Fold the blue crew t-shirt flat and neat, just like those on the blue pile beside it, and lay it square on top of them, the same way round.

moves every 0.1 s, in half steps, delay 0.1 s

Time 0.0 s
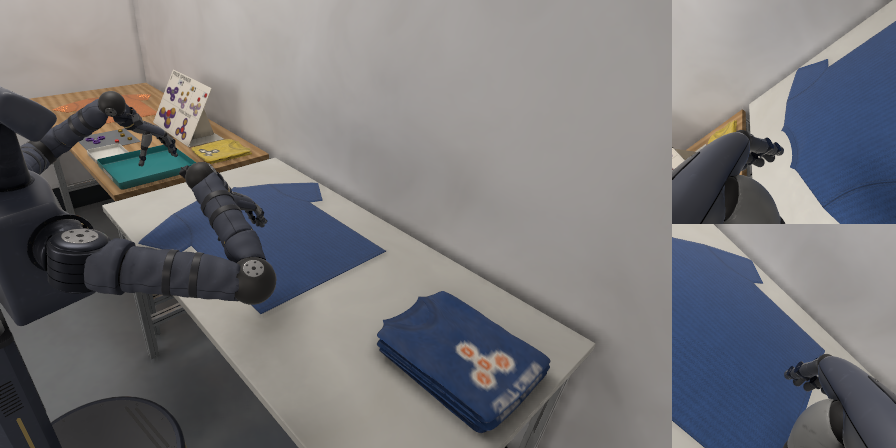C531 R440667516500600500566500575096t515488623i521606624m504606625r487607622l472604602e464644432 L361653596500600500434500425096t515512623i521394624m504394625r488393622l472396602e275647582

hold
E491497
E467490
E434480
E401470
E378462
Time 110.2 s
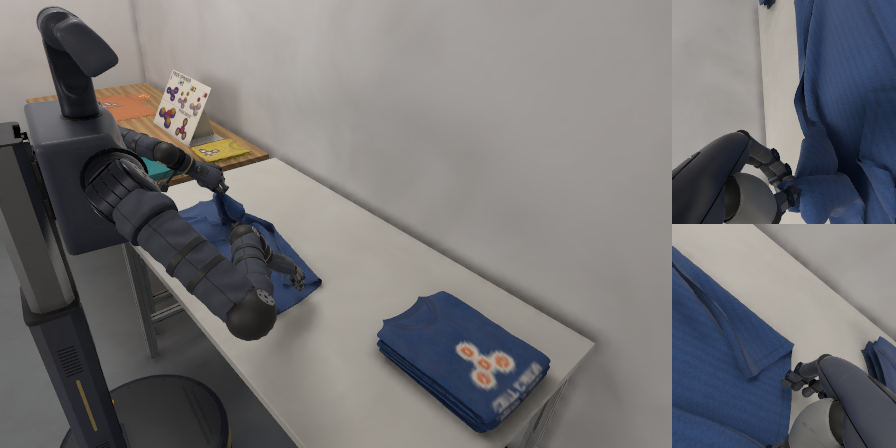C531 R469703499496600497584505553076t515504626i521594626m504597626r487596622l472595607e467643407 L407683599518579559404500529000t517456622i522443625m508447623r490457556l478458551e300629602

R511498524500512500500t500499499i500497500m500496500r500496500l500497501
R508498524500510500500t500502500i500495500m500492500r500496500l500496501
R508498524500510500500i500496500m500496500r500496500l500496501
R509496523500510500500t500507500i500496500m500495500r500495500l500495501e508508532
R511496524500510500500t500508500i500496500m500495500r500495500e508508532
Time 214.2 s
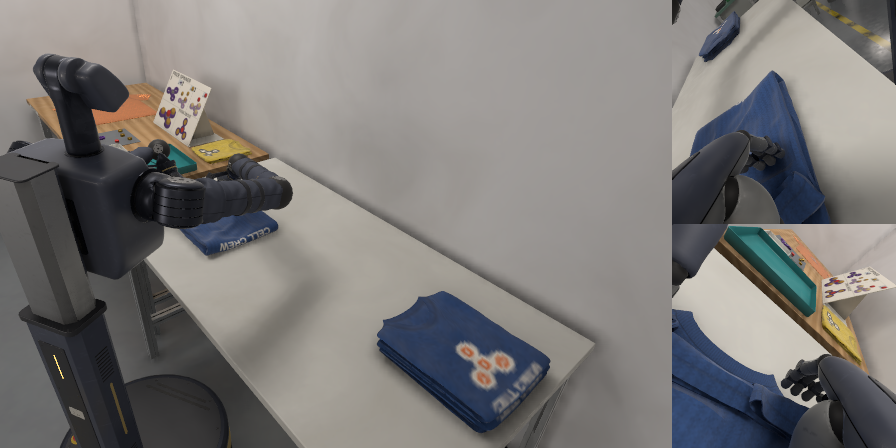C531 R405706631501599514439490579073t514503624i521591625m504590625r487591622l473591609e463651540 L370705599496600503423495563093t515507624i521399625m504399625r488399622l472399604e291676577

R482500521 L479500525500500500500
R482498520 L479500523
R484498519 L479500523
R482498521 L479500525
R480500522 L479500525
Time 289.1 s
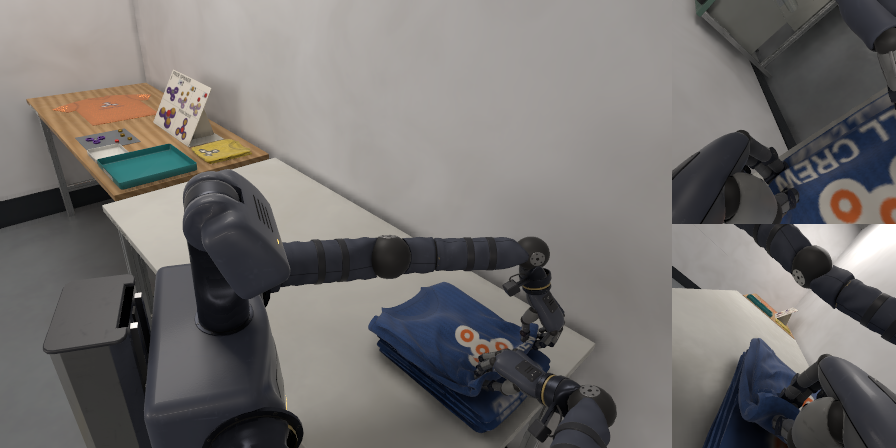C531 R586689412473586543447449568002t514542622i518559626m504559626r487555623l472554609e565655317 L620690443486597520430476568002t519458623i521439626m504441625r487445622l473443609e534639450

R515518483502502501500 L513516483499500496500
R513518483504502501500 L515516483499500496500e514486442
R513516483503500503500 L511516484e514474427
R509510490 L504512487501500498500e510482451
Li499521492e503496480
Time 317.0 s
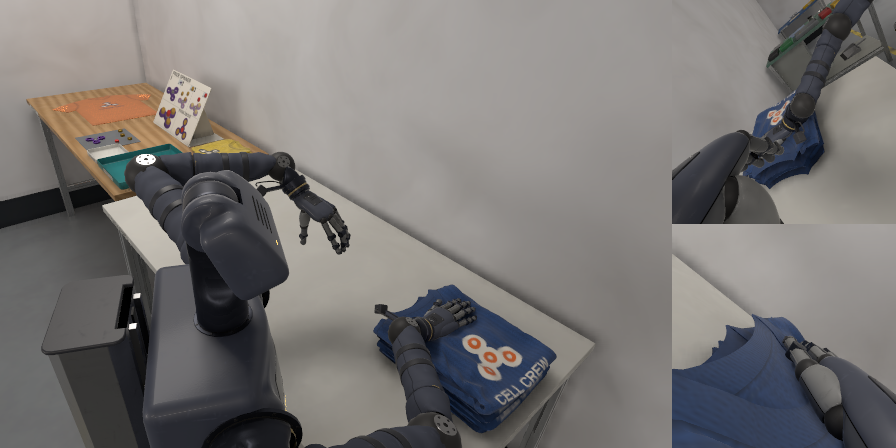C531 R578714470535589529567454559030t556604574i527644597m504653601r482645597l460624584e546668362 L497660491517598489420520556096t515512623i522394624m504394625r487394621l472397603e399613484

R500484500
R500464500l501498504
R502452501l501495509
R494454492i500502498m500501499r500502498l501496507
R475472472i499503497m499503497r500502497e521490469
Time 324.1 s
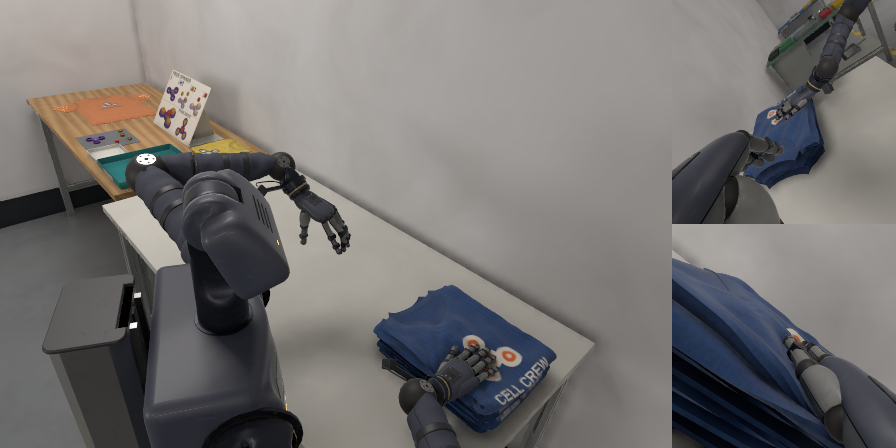C531 R579713428536588531566452558029t555604574i527643597m504654602r483645597l460623585e557674318 L497660491517598489419520556096t515512623i522394624m504394625r487394621l472397603e399613484

R501508498
hold
R502508499t501499500
R502510499
Rt500500501
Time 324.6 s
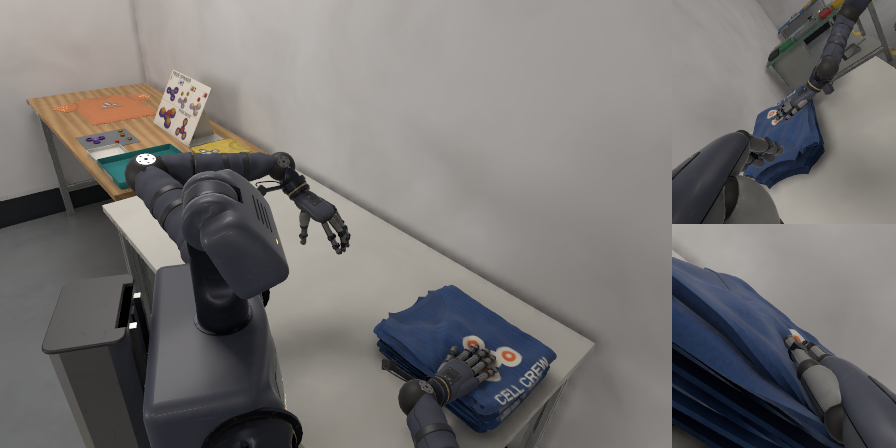C531 R579713428536588532566452558029t556604574i527644597m504654602r483645597l460623585e557675318 L497660491517598489419521556096t515512623i522394624m504394625r487394621l472397603e399613484

Rm500499500
R500510500
hold
hold
hold
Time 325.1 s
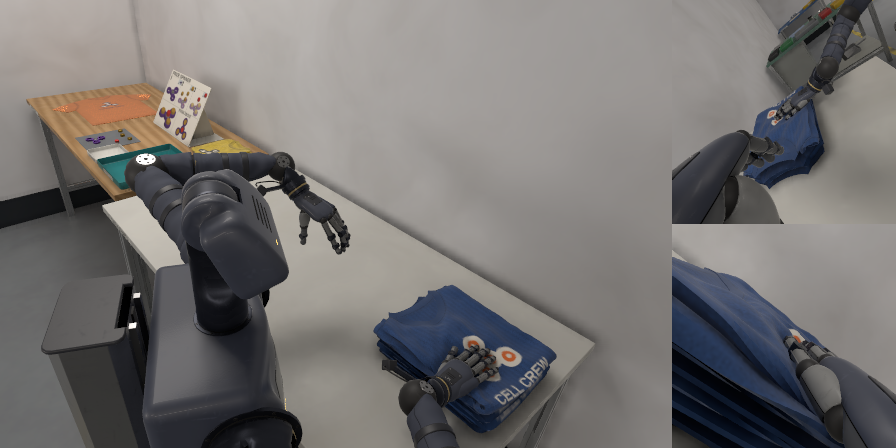C531 R579713428536588532566452558029t556604574i527644597m504653601r483645597l460623585e556675318 L497660491517598489420521556096t515512623i522394624m504394625r487394621l472397603e399613484

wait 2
Ri501499500
Rt501499501
hold
R501498498
R501480498
R502464501i500500501m500500501
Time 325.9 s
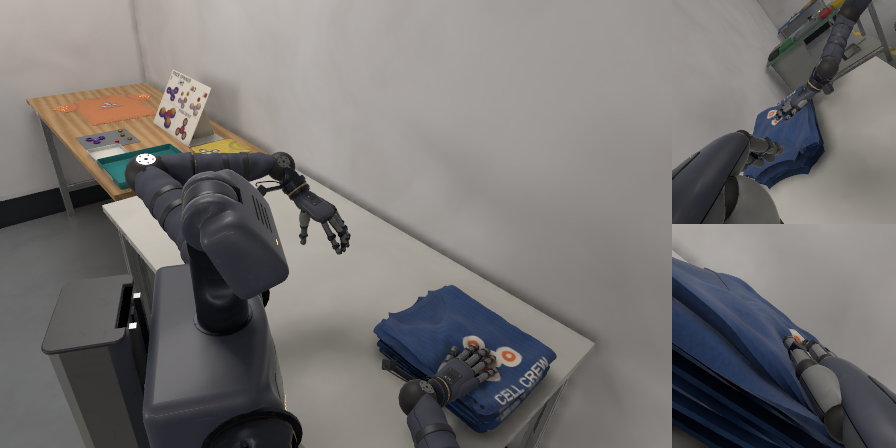C531 R579713428536588532566452558029t556604574i527643596m504653602r483645597l460623585e557674318 L497660491517598489419520556096t515512623i522394624m504394625r487394621l472397603e399613484

R500454500
R500448479t499500500i499500500e514472481
R504442449e516462450
R507438429t499501499e513460431
R507438423e506460425
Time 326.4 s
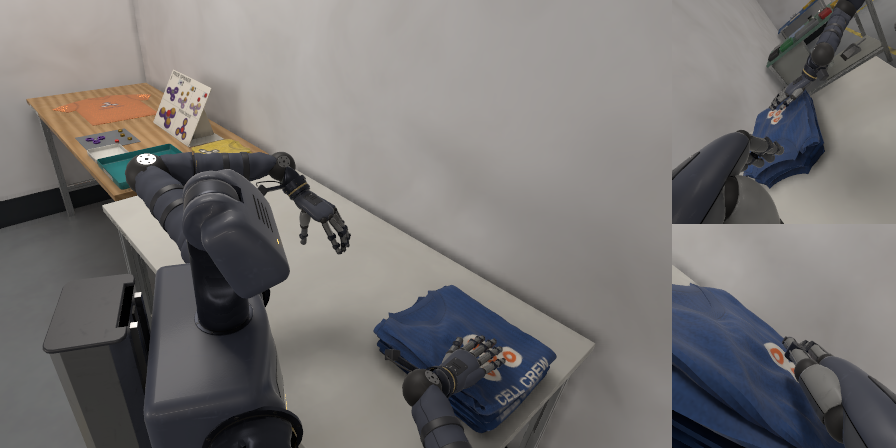C531 R580701423536588531566452558029t555603575i527643597m504653602r483645597l460623585e560668313 L497661491517598489419521556096t515512623i522394624m504394625r487394621l472397603e399613484

R505438422e503458424
R504438424m500500499e498454425
R511446424e490458423
R521454425e485458421
R526462422e477458419
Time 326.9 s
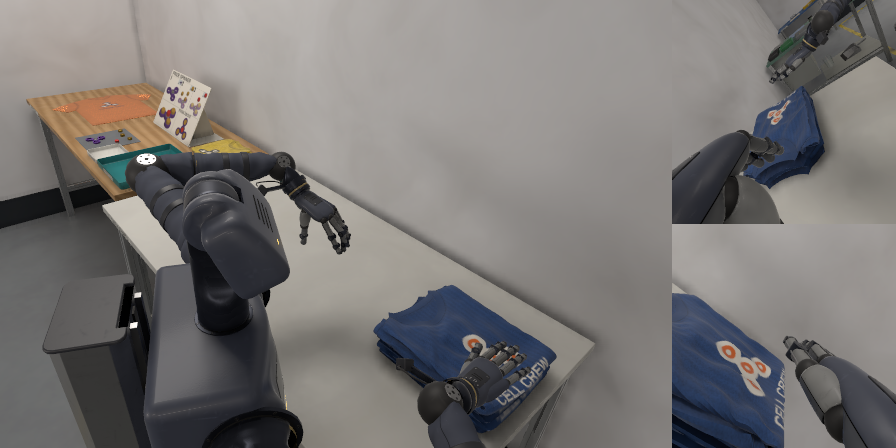C531 R582684402536588532566452558029t555604574i527643597m504653602r483645597l460623585e560657292 L497660491517598489419521556096t515512623i522394624m504394625r487394621l472397603e399613484

R528462423e471458419
R528460423e465458424
R527462425e461460425
R520472443
R509486475
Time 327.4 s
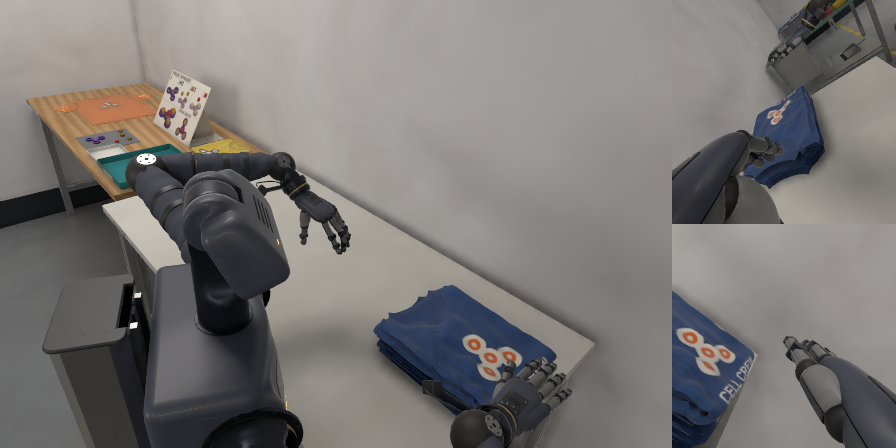C531 R589674381536588532566452558029t555604574i527643597m504653602r483645597l460623585e551646270 L497661491517598489419521556096t515512623i522394624m504394625r487394621l472397603e399613484

R503498497
hold
hold
hold
hold
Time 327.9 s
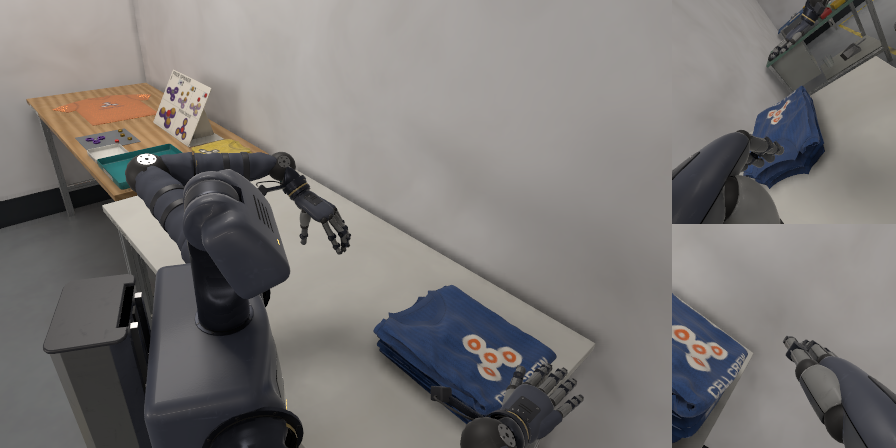C531 R590672378536588532566452558029t555604574i526643597m504653602r483645597l460623585e549644267 L497661491517598489419520556096t515512623i522394624m504394625r487394621l472397603e399613484

hold
hold
hold
hold
hold
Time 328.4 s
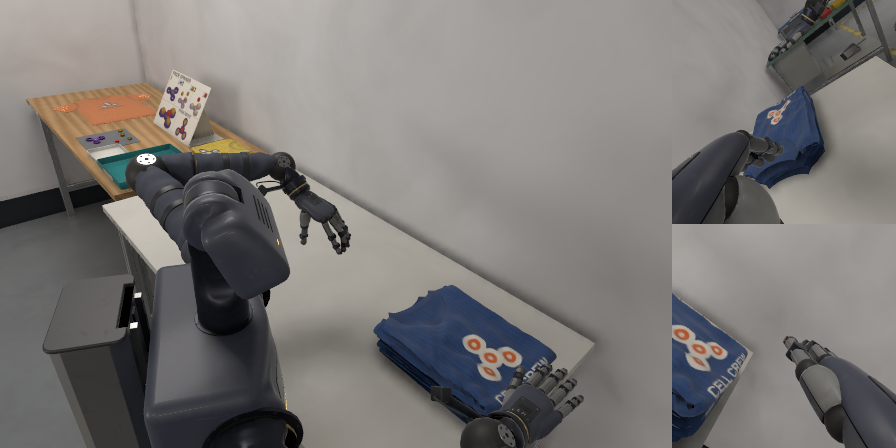C531 R590672378536588531566452558029t555604574i526643597m504653602r483645597l460623585e549644267 L497661491517598489419520556096t515512623i522394624m504394625r487394621l472397603e399613484

hold
hold
hold
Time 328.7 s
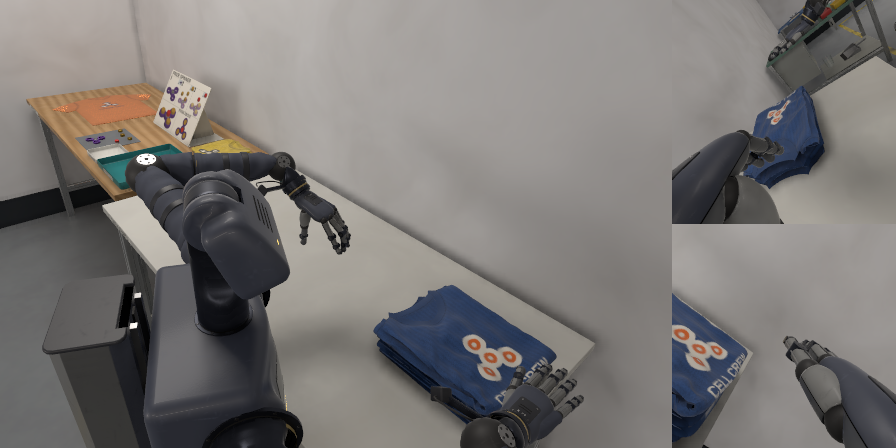C531 R590672378536588532566452558029t555604574i526643597m504653602r483645597l460623585e549644267 L497660491517598489419520556096t515512623i522394624m504394625r487394621l472397603e399613484

hold
hold
hold
hold
hold
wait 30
done
